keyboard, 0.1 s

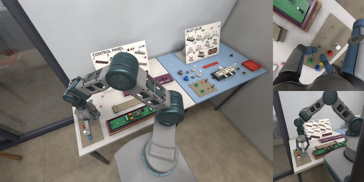R -280 693 315, 0 100 0, -98 0 -21, 16, tips 0 -18 157, 123 0 138, 0 18 158, -124 0 138. Base. Head -23 52. Camera 759, 0 79 61, 100 0 0

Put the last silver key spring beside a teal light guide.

> f9 s2 x1
